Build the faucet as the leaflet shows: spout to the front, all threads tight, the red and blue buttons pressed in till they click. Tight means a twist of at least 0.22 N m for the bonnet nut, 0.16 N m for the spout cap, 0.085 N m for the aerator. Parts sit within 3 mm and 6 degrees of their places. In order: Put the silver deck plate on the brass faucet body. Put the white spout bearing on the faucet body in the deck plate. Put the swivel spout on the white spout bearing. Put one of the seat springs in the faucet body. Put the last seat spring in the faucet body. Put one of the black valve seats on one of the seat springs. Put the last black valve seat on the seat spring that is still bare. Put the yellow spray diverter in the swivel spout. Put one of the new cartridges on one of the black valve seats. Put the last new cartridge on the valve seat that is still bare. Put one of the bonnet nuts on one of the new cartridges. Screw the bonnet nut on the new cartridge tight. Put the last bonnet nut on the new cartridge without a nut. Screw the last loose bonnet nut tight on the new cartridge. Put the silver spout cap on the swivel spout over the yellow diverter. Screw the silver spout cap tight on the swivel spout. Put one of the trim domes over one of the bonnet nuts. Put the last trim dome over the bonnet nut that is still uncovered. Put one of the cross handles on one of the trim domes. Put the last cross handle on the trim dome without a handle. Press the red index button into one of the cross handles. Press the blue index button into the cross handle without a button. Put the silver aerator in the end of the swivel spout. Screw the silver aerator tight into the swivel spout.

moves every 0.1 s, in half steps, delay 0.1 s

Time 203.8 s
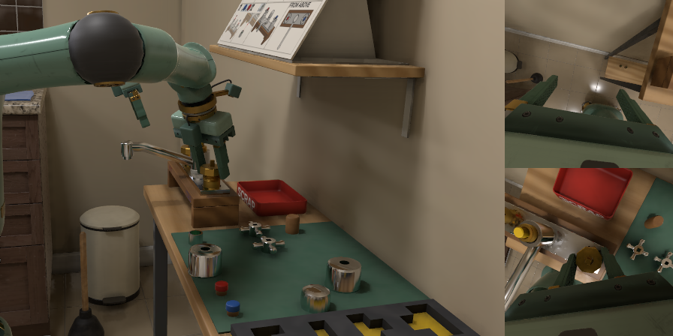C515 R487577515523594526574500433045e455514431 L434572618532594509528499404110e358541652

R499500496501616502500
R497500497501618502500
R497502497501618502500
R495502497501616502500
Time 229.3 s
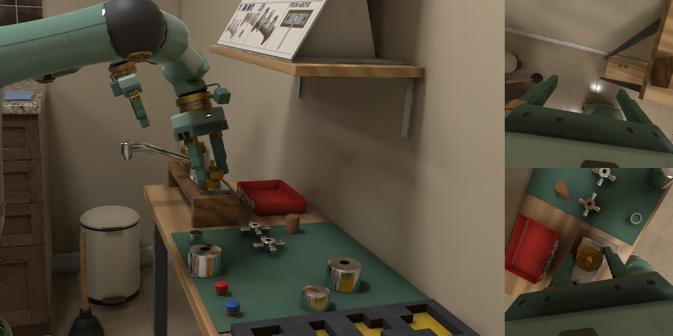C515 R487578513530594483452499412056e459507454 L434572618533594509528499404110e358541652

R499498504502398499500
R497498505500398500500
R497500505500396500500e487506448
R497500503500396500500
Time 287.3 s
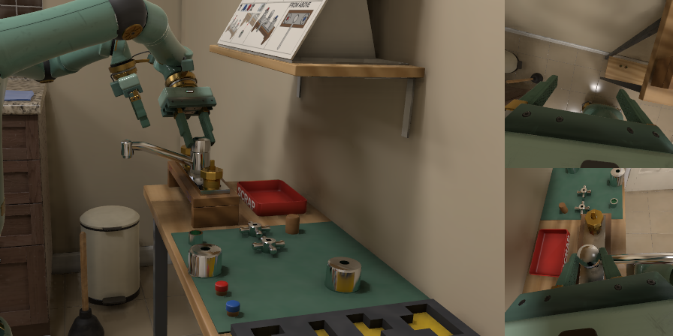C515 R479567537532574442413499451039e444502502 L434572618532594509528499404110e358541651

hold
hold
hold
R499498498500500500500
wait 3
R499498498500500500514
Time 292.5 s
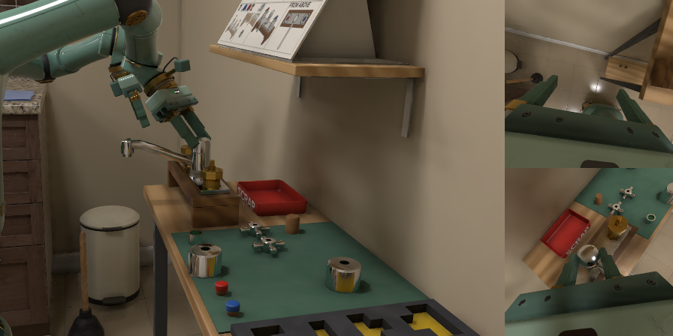C515 R479567538560573468453500411039e449496489 L434572618532594509528499404110e358541652

R501498496502524499500
R501498496502516499500
R499498498500500500500
hold
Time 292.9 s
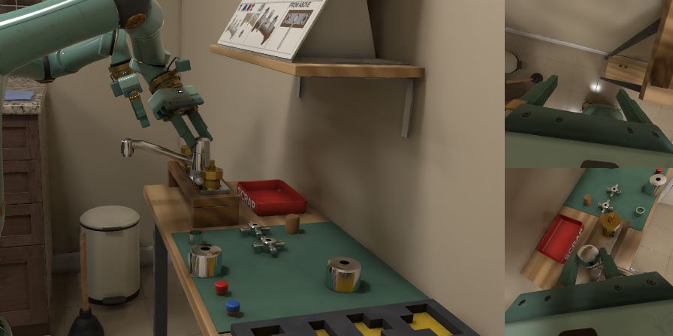C515 R479567538555574461441501419039e448497493 L434572618532594509528499404110e358541651

hold
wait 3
R499498498500504500500
R498498499500510500500
R498498499500510500500
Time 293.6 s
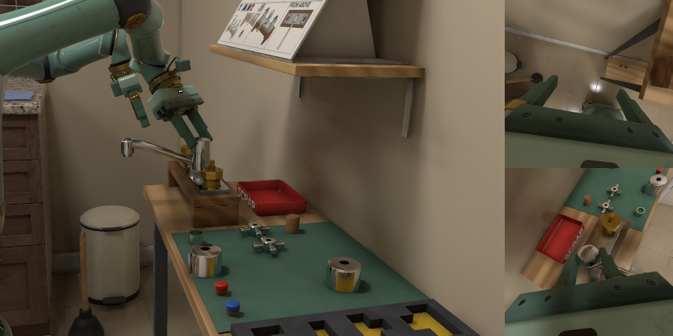C515 R479567538555574461442501419039e447497493 L434572618532594509528499404110e358541651

hold
hold
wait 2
R498498499500502500514
R498498499500502500512
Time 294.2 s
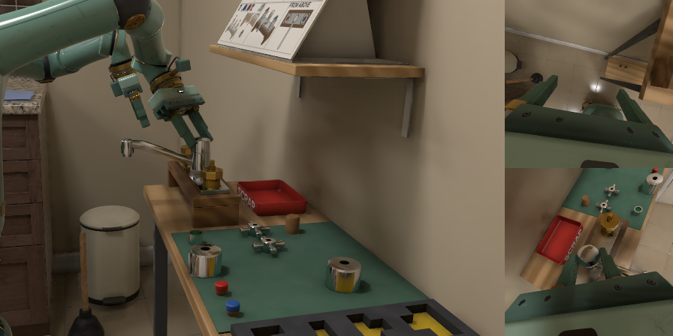C515 R479567537554574459439500421039e447498494 L434572618532594509528499404110e358541651

hold
hold
R500492500
R499476498
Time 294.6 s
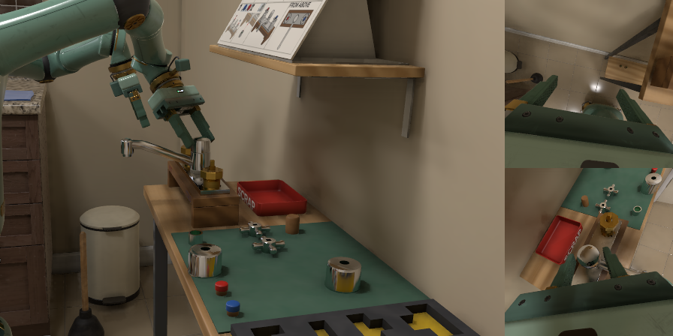C515 R479567537553574458438500421051e447498494 L434572618532594509528499404110e358541651

R500464494
R502464485500496500500
R504472470500492500500
R507484452501490502500
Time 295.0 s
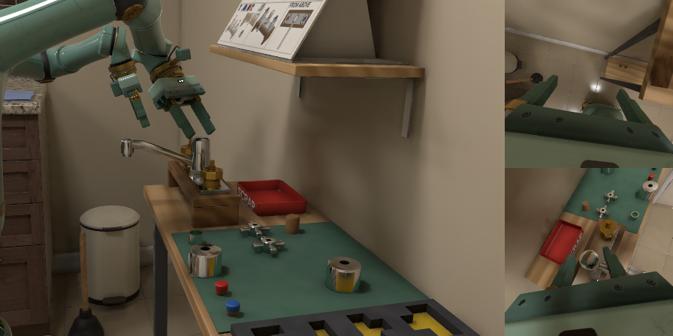C515 R479561536554574459439501421051e446493491 L434572618533594509528499404110e358541651

R511496432501484502500
R515506410499478502500
R516512399499472504500
R514518398502468506500
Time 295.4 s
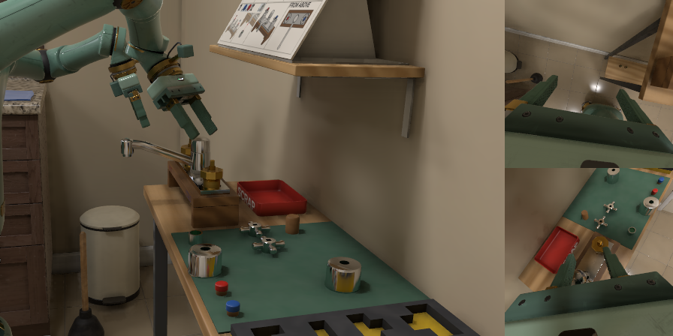C515 R482560521558574466450500414051e450489474 L434572618533594509528499404110e358541651

R513524400502466506500
R513526402499464504500
R511530403499464504515
R509532404500464506500
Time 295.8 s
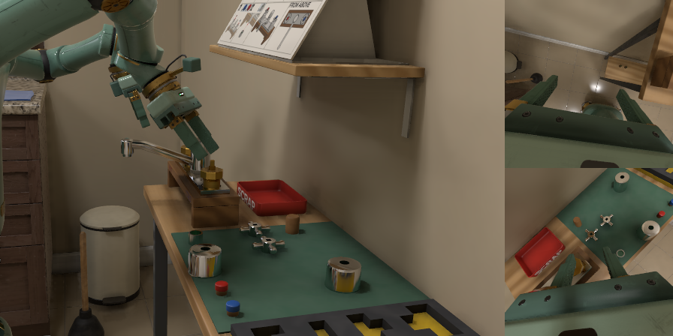C515 R485565499561577483475499403051e451491444 L434572618533594509528499404110e358541652

R509532404500464506500
R508536406502464506500e435578354
R506538407501466504500e419602359
R506540405501468504500e407610381
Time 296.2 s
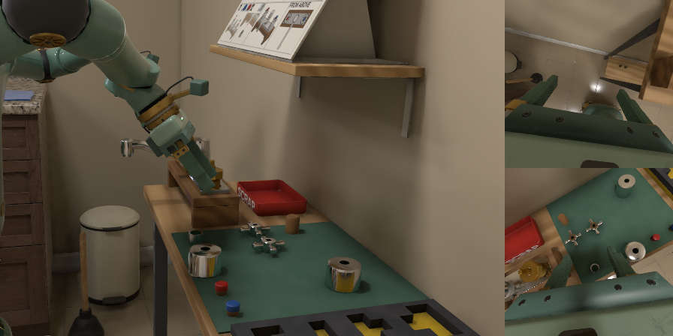C515 R488573478560580501503499400066e441504411 L434572618533594509528499404110e358541652

R503540410501472504500e401596410
R500540421501480502500e411574438
R497532438498486501500e433548463
R496524459498492501500e456528479
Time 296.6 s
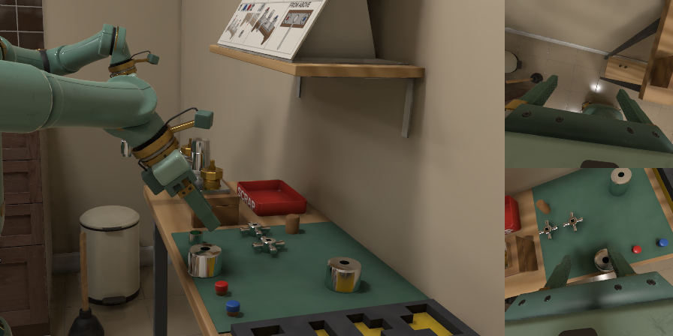C515 R488582459556581515525500403066e421525390 L434572617533594509528499404110e358541652

R496516478501496502500
R497508488
R499500496500500500500
hold
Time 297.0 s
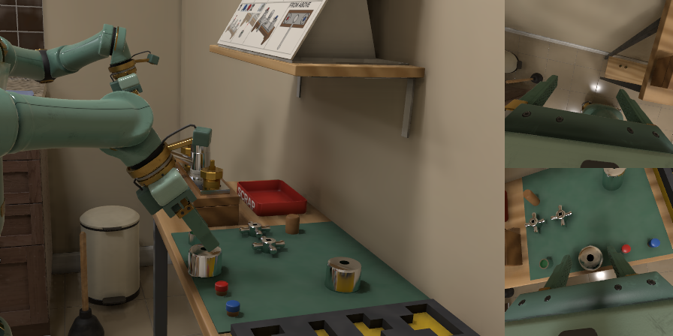C515 R488586453555582517529500404066e414529387 L434572618532594509528499404110e358541652

hold
hold
R499500498
hold
hold
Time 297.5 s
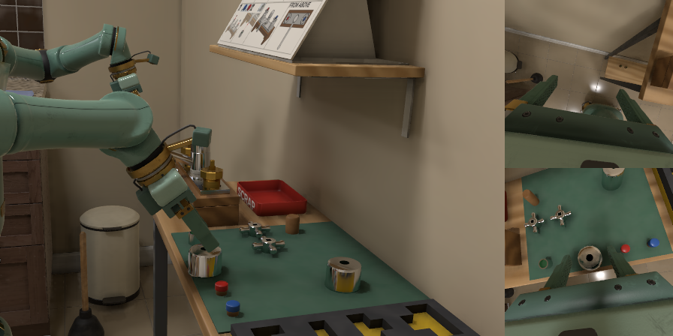C515 R488586453555582517529500404066e414529387 L434572618533594509528499404110e358541652

hold
R501514502
R501528504500498500500
R501534504
R501530502
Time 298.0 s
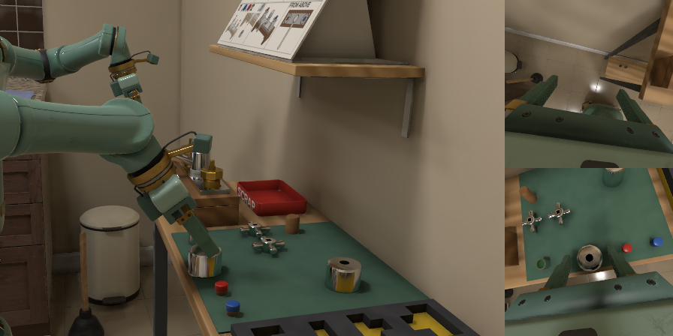C515 R488589453555582517529500404066e415529388 L434572618533594509528499404110e358541652

R499518498
R499506498
hold
hold
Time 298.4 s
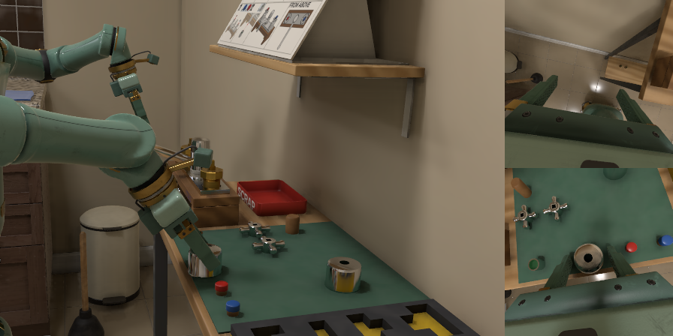C515 R488594453555582517530500404066e416529388 L434572617533594509528499404110e358541652

R498498501500500500460
R498498501500500500460
R500498500499500498460
R500500500499500498490
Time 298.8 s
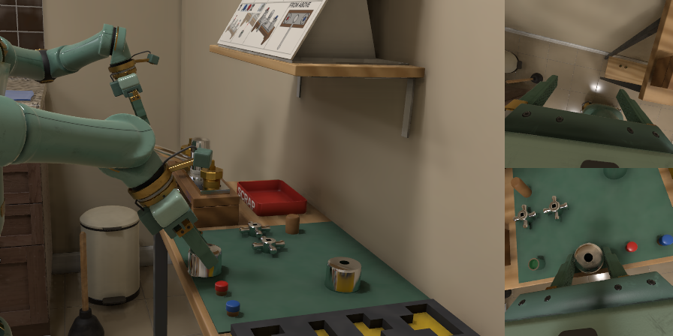C515 R488594453555582517530500404051e416529388 L434572618533594509528499404110e358541652

R500500500500500500490
R500500500500500500490
R500500500500500500500
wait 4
R498484501
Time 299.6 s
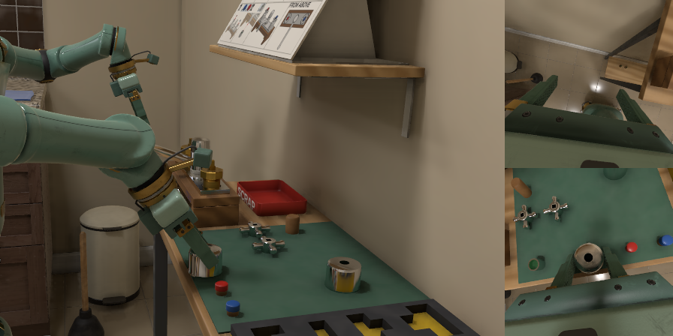C515 R488594453555582517530500404051e417529388 L434572618533594509528499404110e358541652

R499470502
R498460513
R498454530
R497452555
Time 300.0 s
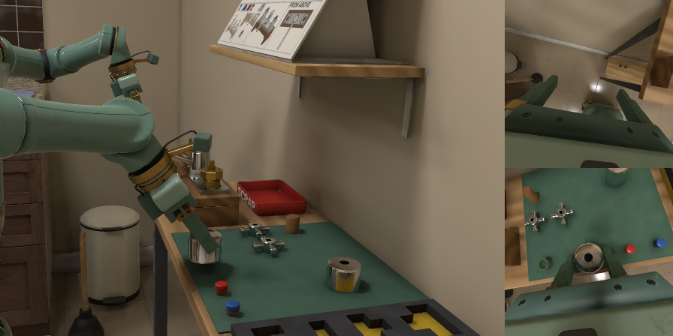C515 R488587455555582517529500404051e416528388 L434572617533594509528499404110e358541652

R495452576
R490452588
R487454591
R483456590
